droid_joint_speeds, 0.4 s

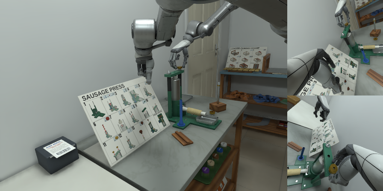R joints 118 53 -120 112 97 -19 24, 645 -55 1035, 1 0 -100, 56 83 0, 38, tips 14 24 134, 26 78 136, 7 78 135, -11 44 71. L joints 95 89 -98 123 97 -36 6, 592 304 1023, 0 -1 -100, -71 71 0, 19, tips 16 -26 122, 17 -75 124, 7 -47 80, -11 -44 71. Torso joints 692. Base. Camera 108 899 1202, 63 -72 -30, -77 -64 -7

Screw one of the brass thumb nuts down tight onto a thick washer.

[-0.80, -0.02, 1.28, -0.66, 1.14, -1.26, -2.40, 0.64, 0.000, 0.000, 0.000, 0.000, 0.000, 0.000, 0.000, 0.000, 0.000, 0.000, 0.000, 0.000, 0.00, 0.01, 0.00, 0.00, 0.01, 0.01, -0.01, 0.81, 0.000, 0.000, 0.000, 0.000, 0.000, 0.000, 0.000, 0.000, 0.000, 0.000, 0.000, 0.000, 0.001, 0.000, 0.000, 0.000]
